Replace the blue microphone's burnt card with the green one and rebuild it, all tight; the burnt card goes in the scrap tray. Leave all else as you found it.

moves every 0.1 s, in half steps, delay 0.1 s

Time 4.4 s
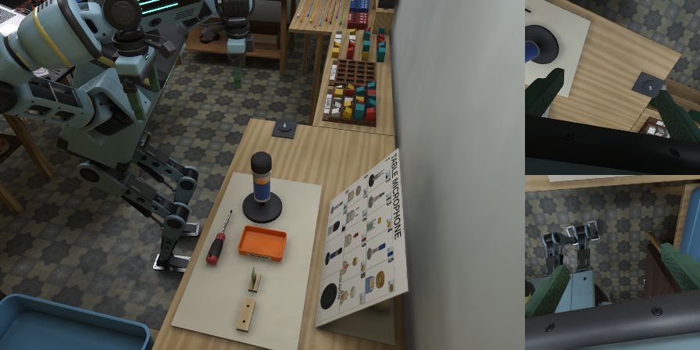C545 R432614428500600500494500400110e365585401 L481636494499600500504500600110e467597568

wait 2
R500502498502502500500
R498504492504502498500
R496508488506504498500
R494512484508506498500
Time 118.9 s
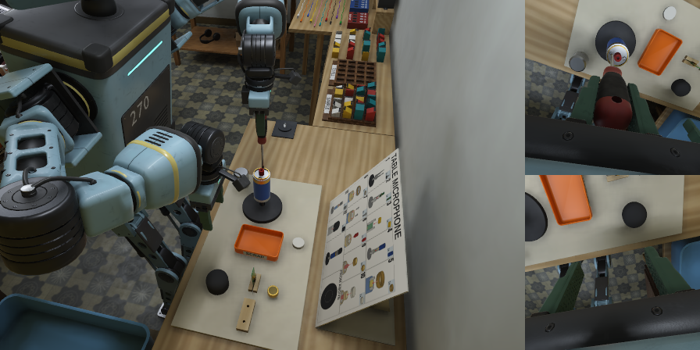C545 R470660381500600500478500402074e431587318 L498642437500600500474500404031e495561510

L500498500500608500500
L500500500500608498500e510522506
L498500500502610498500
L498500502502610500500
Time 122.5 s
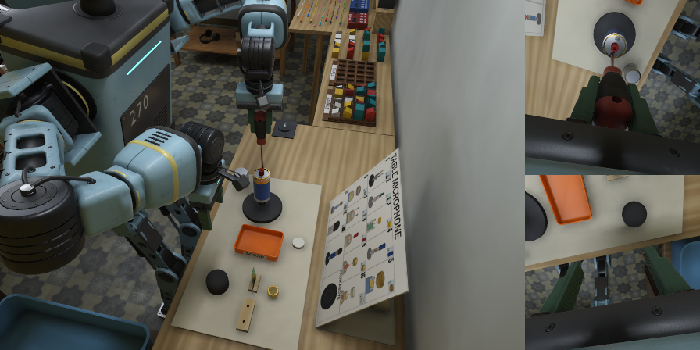C545 R470660381500600500478500402074e431586318 L498644437500600501401500489031e500572512

L500504496496388500500
L500504496496388500500
L502504496496390500500e490476494
L502504498496390500500
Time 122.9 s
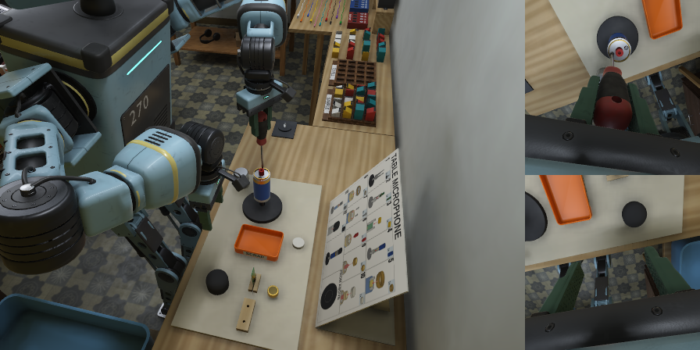C545 R470660381500600500478500402074e431586318 L498644437500600501433501426031e498568511

L500504498496388500500
L500504498496388500500e486472492
L500504498498388500500
L500504498498388500500
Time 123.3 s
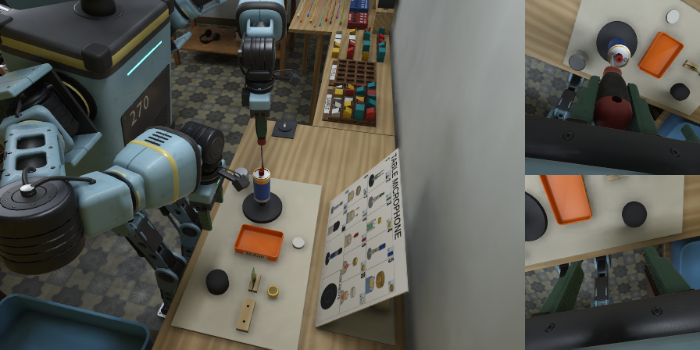C545 R470660381500600500478500402074e431586318 L498644437500600501510501401031e495562509

L500498500498390500500e480466492
L500490500496404500500
L500488498498482500500
L500494498500564500500
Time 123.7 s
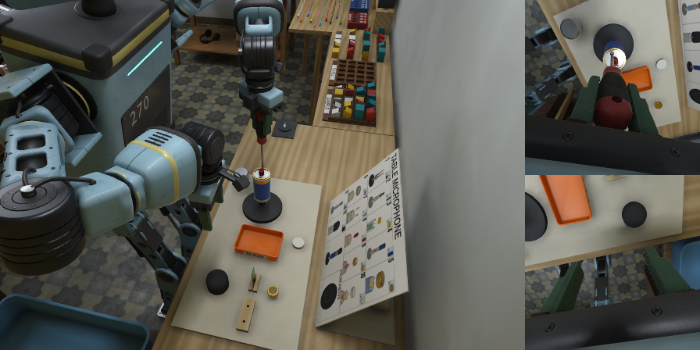C545 R470659381500600500478500402074e431586318 L499642437500600500568500426031e491555507

L500500500500602500500
L500500500500610500500
L500500498500608498500e514526508
L500500498500608498500
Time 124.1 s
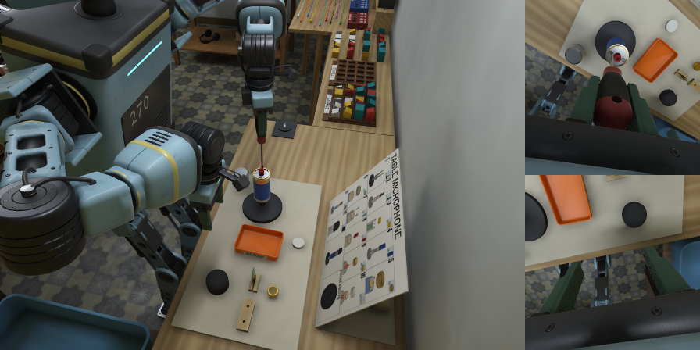C545 R470660381500600500478500402074e431586318 L498642437500600500504500400031e495561510

L498500500502610498500
L498500500502610500500
L500500500500608500500e510522506
L500500500500608500500
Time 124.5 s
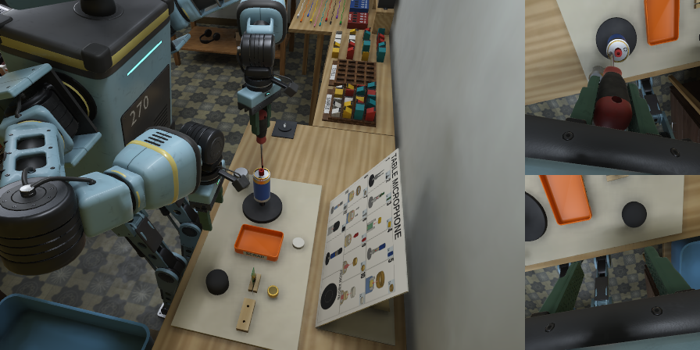C545 R470660381500600500478500402074e431586318 L498642436500600500429500430031e498567511

L498500502502610500500
L498500502500610498500
L500500502500608498500
L500500502502608500500e506518502
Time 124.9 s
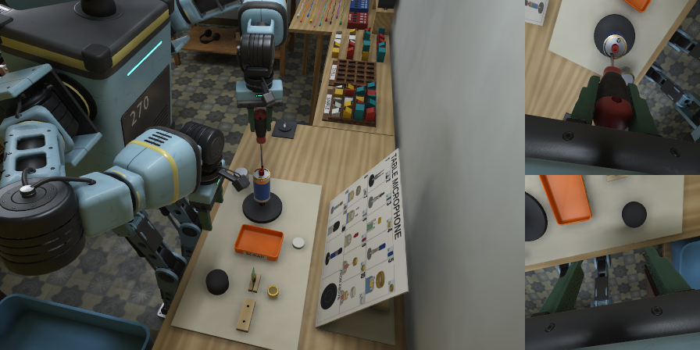C545 R470660381500600500478500402074e431586318 L498642437500600500401501515031e500573513

L500500500502610500500
L500500500500610500500
L500500502500608500500e504516504
L500500504502608498500
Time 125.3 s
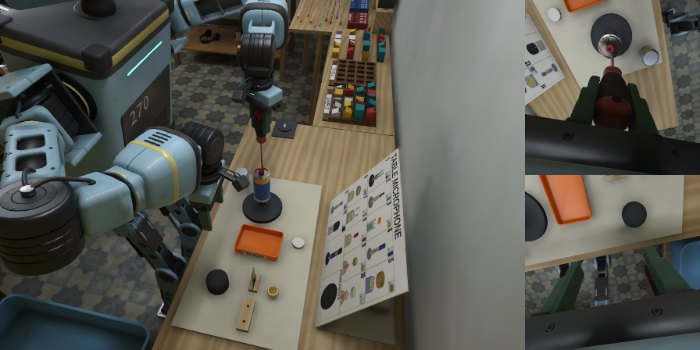C545 R470660381500600500478500402074e431586318 L498642437500600500437500577031e501577514

L500500502502610498500
L502502500502610500500
L502500500500610500500e504514502
L502500502500610500500
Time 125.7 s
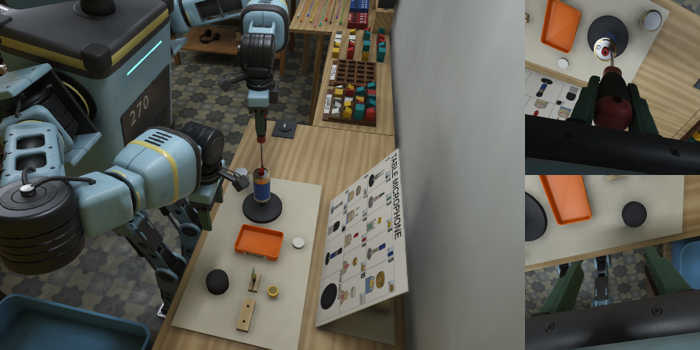C545 R470660381500600500478500402074e431586318 L498642437500600500515500599031e502580514

L502506502502608498500
L502512500502600498500
L500510500500564500500
L502504500500522500500
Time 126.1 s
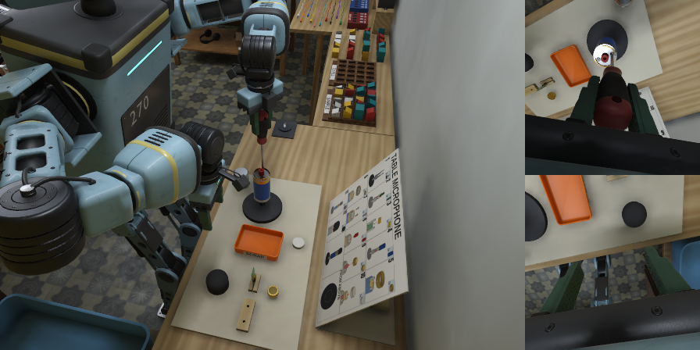C545 R470660381500600500478500402074e431586318 L498643437500600500579500561031e503584515

hold
hold
L500504500
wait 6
L500504500500456500500e498490500
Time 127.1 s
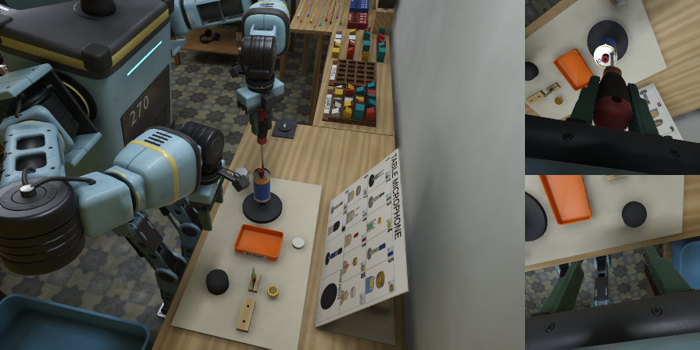C545 R470660381500600500478500402074e431586318 L498644437500600500582500558031e503585515

L498504500500412500500
L498504500498396500500
L498504500498394500500e498486500
L498504500498392502500
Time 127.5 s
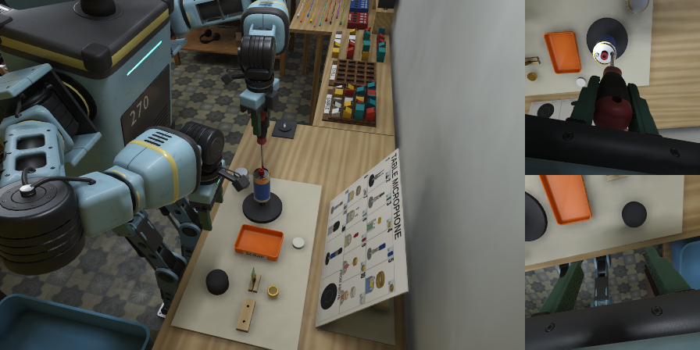C545 R470660381500600500478500402074e431587318 L498643437500600500534500594031e502582515

L498504498498392502500
L498504498498394502500e496484496
L498504498498394502500
L498502498498394500500
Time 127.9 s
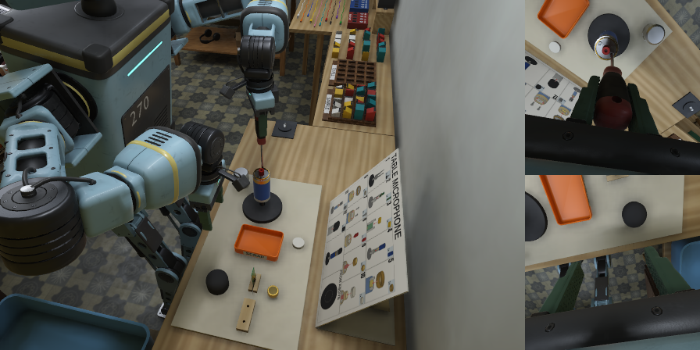C545 R470660381500600500478500402074e431587318 L498644437500600500455500590031e502578514

L498502496498396500500e494484496
L500502496498396502500
L500502496498396502500
L500502496498396502500e494480496
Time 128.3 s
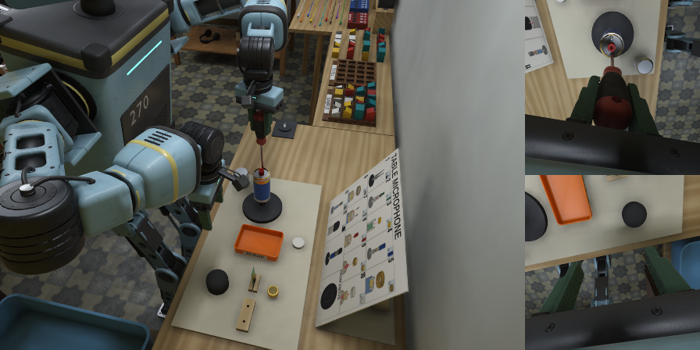C545 R470659381500600500478500402074e430586318 L498644437501600501408500540031e501576513

L500502498496396500500
L500502498496396500500
L500502496496396500500
L500502496498396502500e492478496
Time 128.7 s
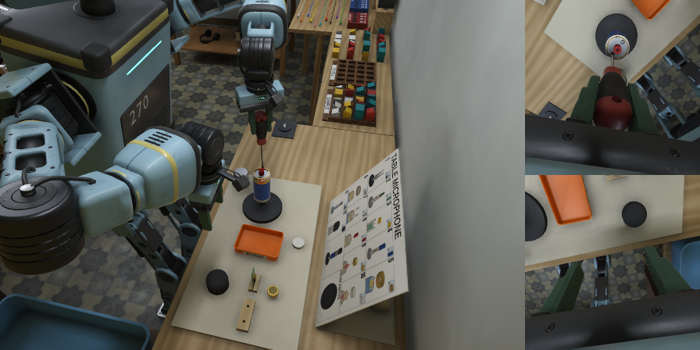C545 R470660381500600500478500402074e431586318 L498644437500600501407501462031e499571512

L500504496496404500500
L500504498498440500500
L500504498498478500500
hold
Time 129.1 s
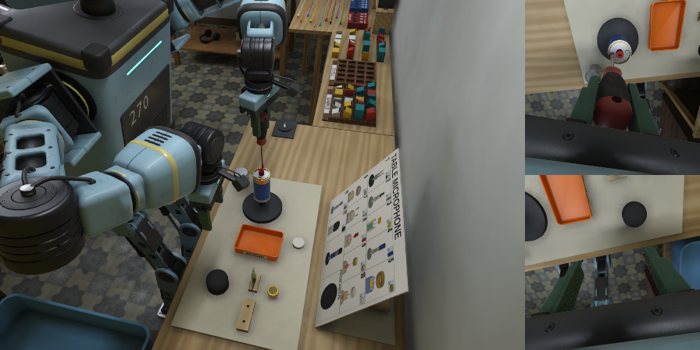C545 R470660381500600500478500402074e431586318 L498644437500600501449501414031e498567511

hold
L500494498
L500484498498508500500
L500482498498534500500
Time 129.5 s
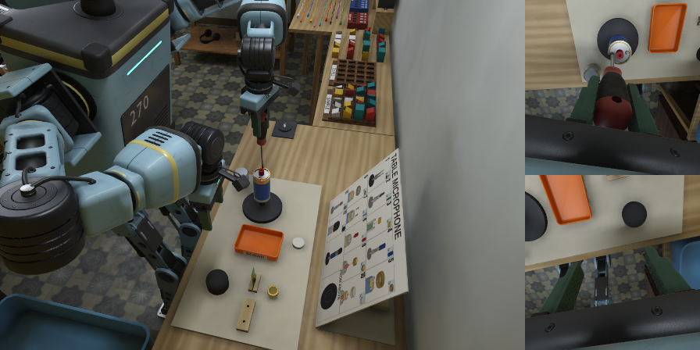C545 R470660381500600500478500402074e431586318 L498643437500600501451501413031e498567511

L500488502498564500500
L500490502500584500500
L498486500500596500500e504510504
L498486498502600500500
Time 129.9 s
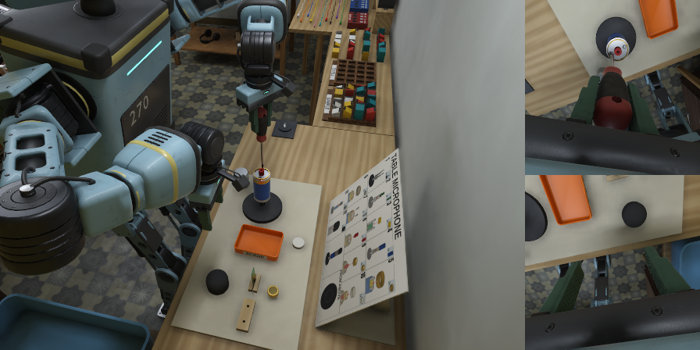C545 R470660381500600500478500402074e431586318 L498640437500600500414500449031e499569513

L498488496502600498500
L498492492500600498500
L496496490500600500500
L496500488502600500500
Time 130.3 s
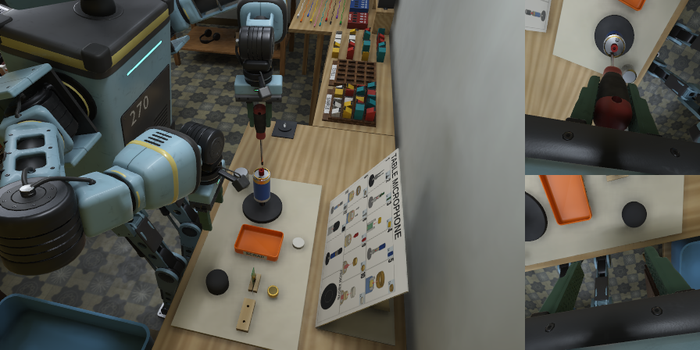C545 R470660381500600500478500402074e431586318 L497638436500600500401500513031e500572513

L496500486502602500500e504514486
L496500486500602500500e504512486
L496502486500600498500e504516488
L498504488500600498500e504520486
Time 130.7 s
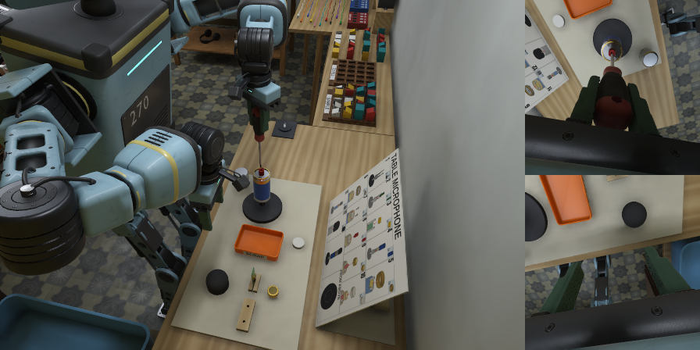C545 R470660381500600500478500402074e431586318 L496637433500600500438500579031e501576510

L498502488500602500500e504516488
L500510490502602500500
L500510492502602498500
L500510496500600498500
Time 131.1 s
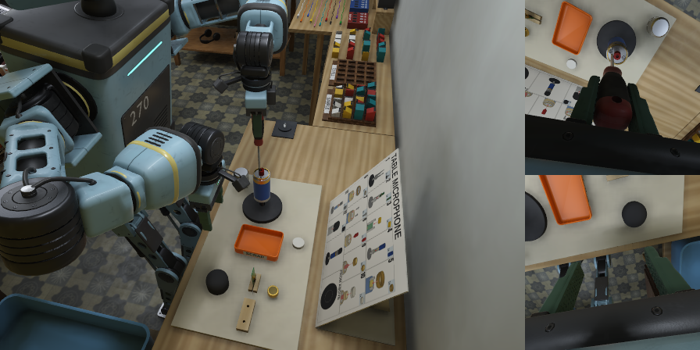C545 R470660381500600500478500402074e431587318 L496639430500600500520500598031e502581507

L500516500500598500500
L502514502502588500500
L502512502502572498500
L500508500500542500500
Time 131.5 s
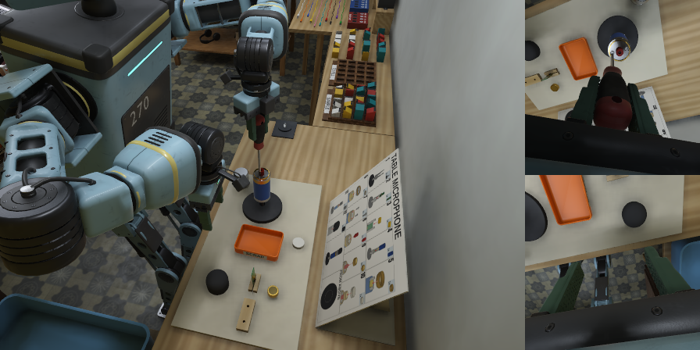C545 R470660381500600500478500402074e431587318 L496642430500600500574500567031e503585507

L500502500
hold
hold
L500504498e498494498
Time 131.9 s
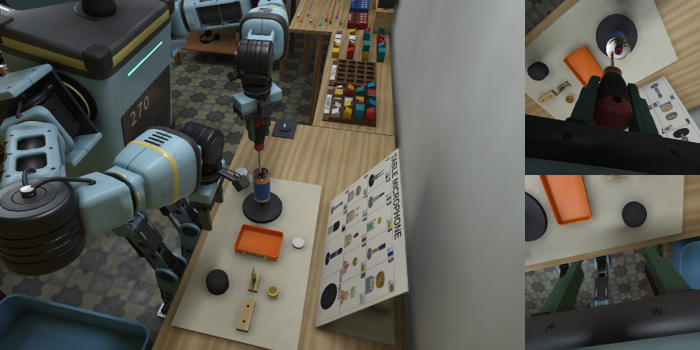C545 R470660381500600500478500402074e431587318 L496643430500600500585500552031e503587507

L500508498
L500510500
L500510500
L500506500
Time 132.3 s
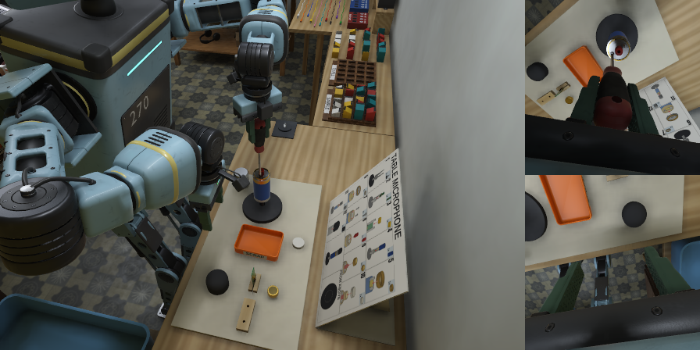C545 R470660381500600500478500402074e431586318 L496644430500600500585500552031e503587507

hold
hold
L500506500500454500500
L498504500500408500500
L498506500500392500500
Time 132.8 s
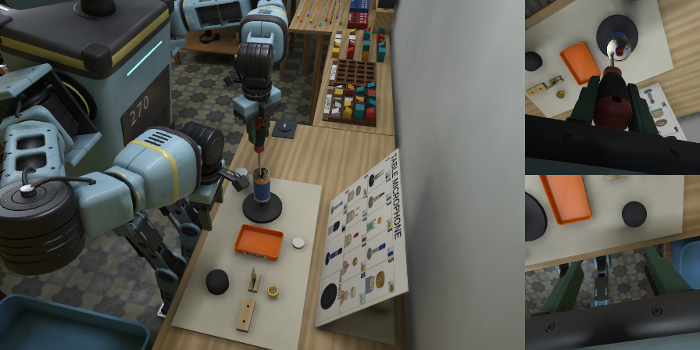C545 R470660381500600500478500402074e431587318 L496644430500600500563500578031e503586507

L498506500498390500500e498486498
L498506500498390502500
L498504498498390502500
L498504498498390502500
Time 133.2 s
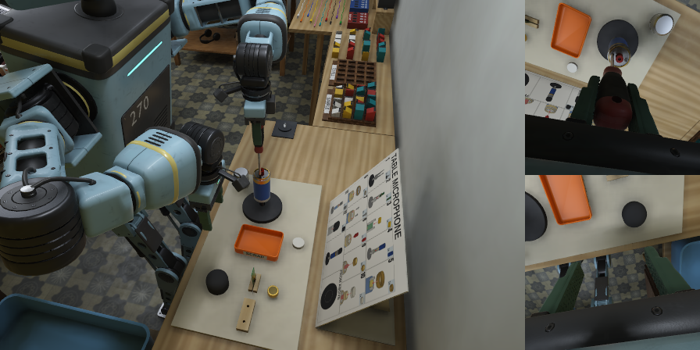C545 R470660381500600500478500402074e431587318 L496644429501600500486500599031e503583506

L498504496498388502500e496484496
L498504496498388502500
L498504496498390502500
L498504496498390502500
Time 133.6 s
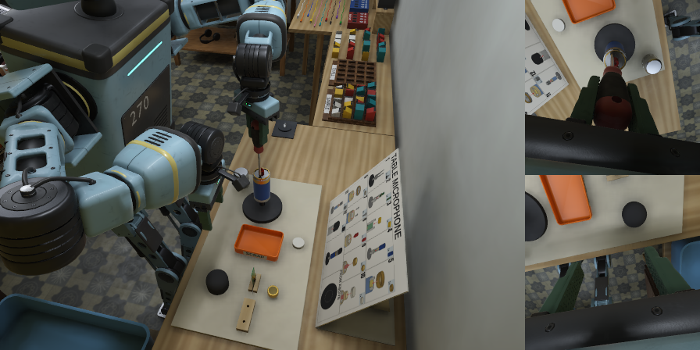C545 R470660381500600500478500402074e431587318 L496644429501600501417500556031e502580505

L500504496496390502500e494482498
L500504496496390500500
L500504496496388500500
L500504496496388500500
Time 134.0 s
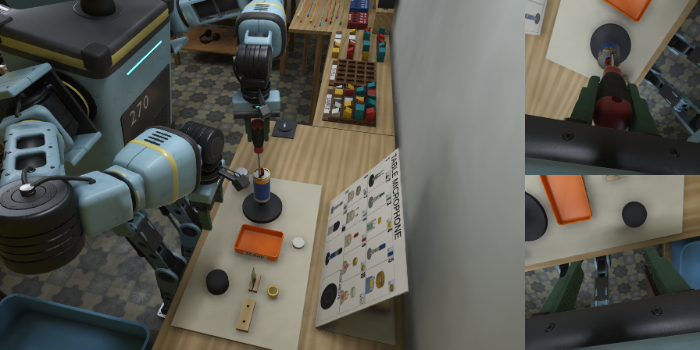C545 R470660381500600500478500402074e431586318 L496644429501600501401501486031e501576505

L500504496496390502500
L502504498496390502500e494480498
L500504498496390500500
L500504498496390500500
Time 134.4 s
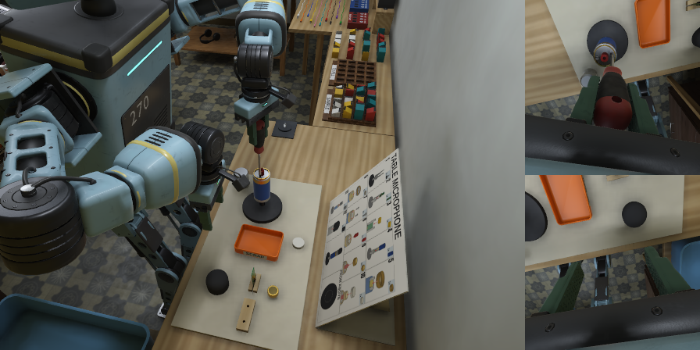C545 R470660381500600500478500402074e431587318 L496644429500600501445501417031e499572504

L500504498498390500500
L502504498498390500500e488476494
L500504498496390500500
L500498500496390500500
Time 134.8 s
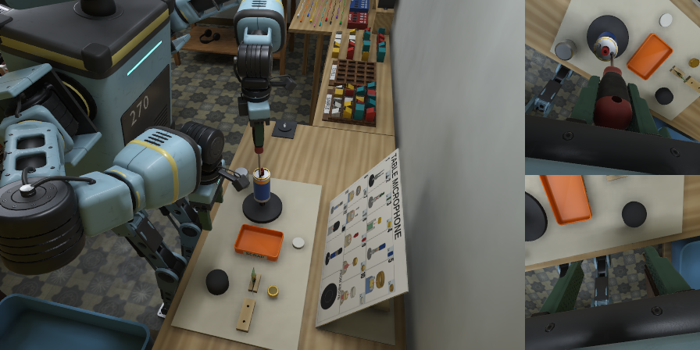C545 R470659381500600500478500402074e431586318 L497644429500600501524501403031e497567503

L500490500498406500500
L500488498498484500500
L500492498500566500500
L500500498502602500500e512522504
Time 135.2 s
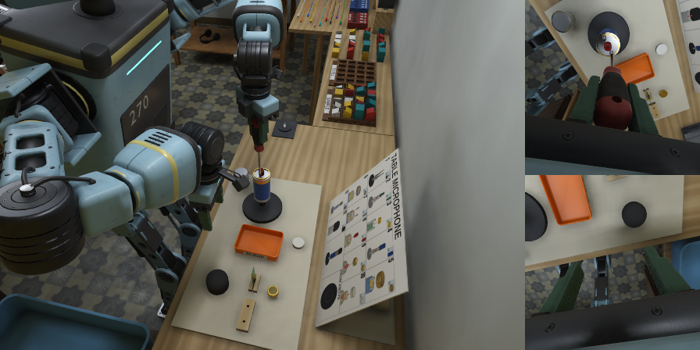C545 R470660381500600500478500402074e431586318 L496643429500600500548500412031e496565503

L502500498502608500500
L500500500500608498500
L498498500500608498500
L498500500502610500500
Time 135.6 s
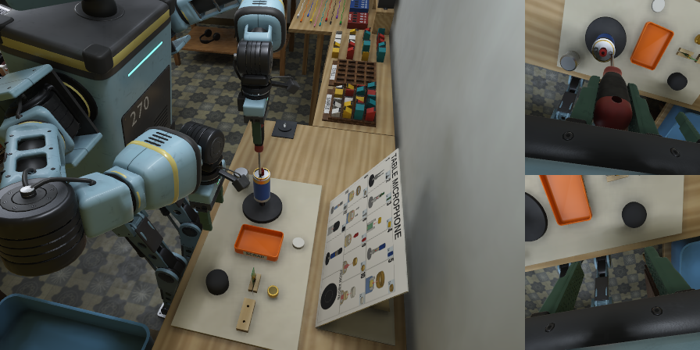C545 R470659381500600500478500402074e431587318 L497642429501600500478500403031e498569504

L498500500502610500500e506520502
L500500500500608500500
L500500500500608500500
L498504502502610500500
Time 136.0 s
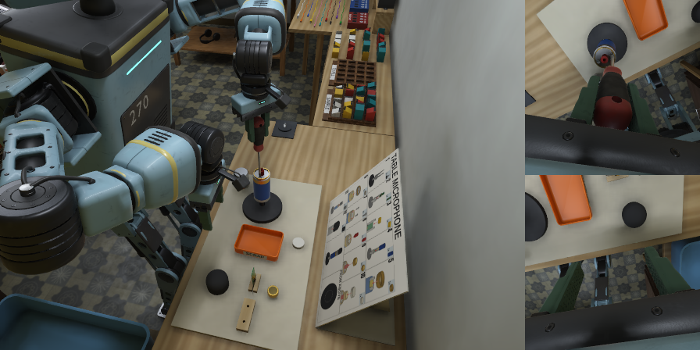C545 R470659381500600500478500402074e430586318 L496642429500600500413500451031e500573505

L498500500500610498500
L500500500500610500500
L500500502502608500500e504512502
L500500502502608498500
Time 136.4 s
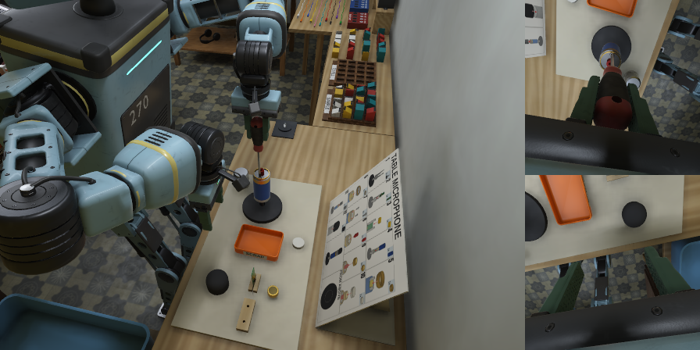C545 R470660381500600500478500402074e431586318 L496643429500600500409500542031e501579506

L500498502500610498500
L500500502502610500500
L500500502502610500500
L500500502502610500500
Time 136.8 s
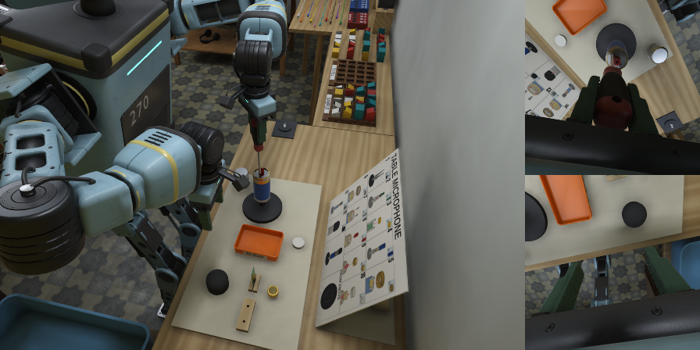C545 R470660381500600500478500402074e431586318 L496643429500600500460500592031e502582506

L502500502502608500500e502508502
L502500502502608498500
L502500500500610498500
L502508500500610500500
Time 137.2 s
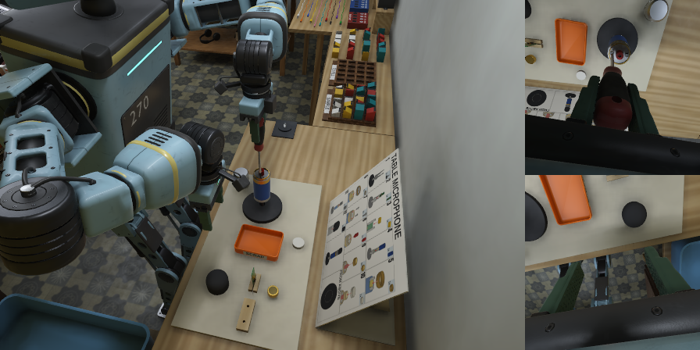C545 R470660381500600500478500402074e431586318 L496643429501600500551500586031e503585507

L502514500502602500500
L502510500502562500500
L500504500500522498500
hold
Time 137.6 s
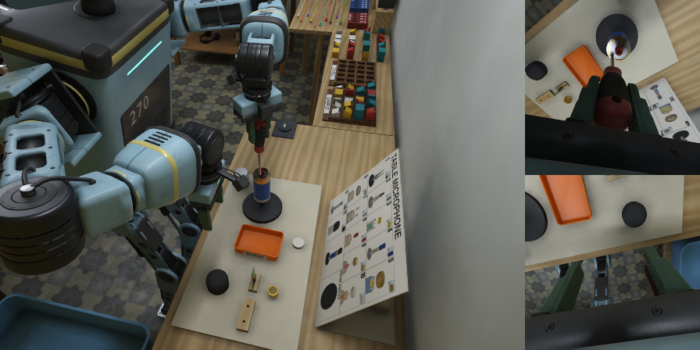C545 R470660381500600500478500402074e431586318 L496644429500600500585500552031e503588507

hold
L500502500500452500500e498490498
L500502500500406500500
L498504500500390500500
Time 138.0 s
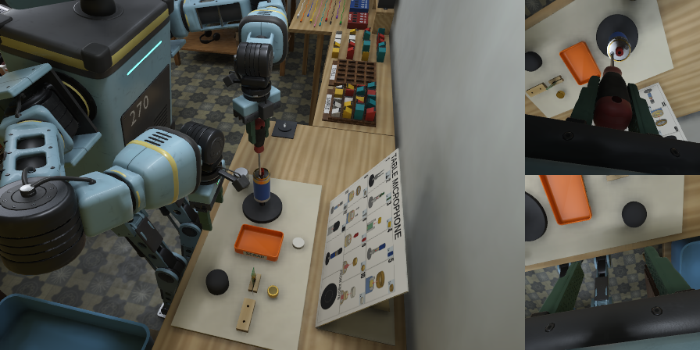C545 R470660381500600500478500402074e431586318 L496644429500600500570500571031e503588507

L498504500498390500500
L498504500498390502500e498486500
L500504498498390502500
L498504498498390502500
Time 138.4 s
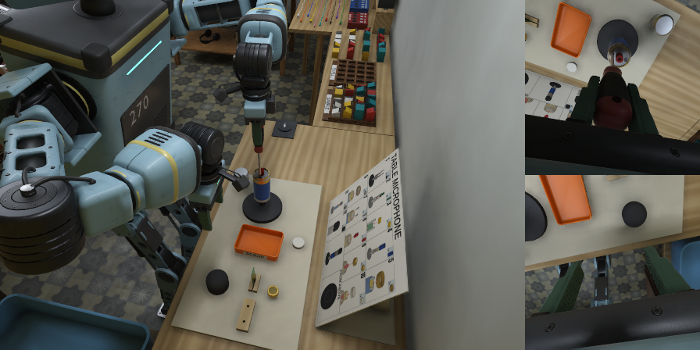C545 R470660381500600500478500402074e431586318 L496644429500600500484500599031e503584506

L498504496498390502500
L498504496498390502500e496484496
L498504496498390502500
L498504496498390500500
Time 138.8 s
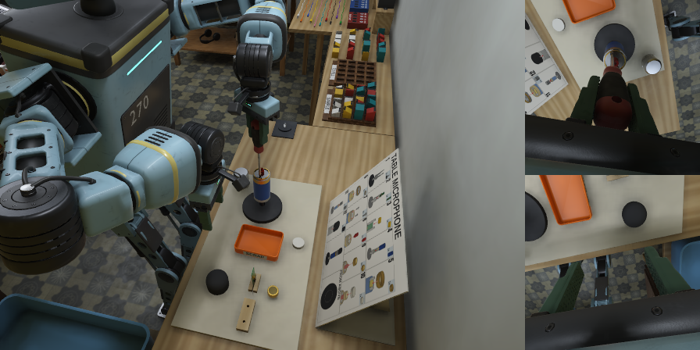C545 R470660381500600500478500402074e431586318 L496644429500600501416500555031e502581505

L498504496498390500500
L500504496496390500500e496484500
L500504498496390502500
L500504496496390502500
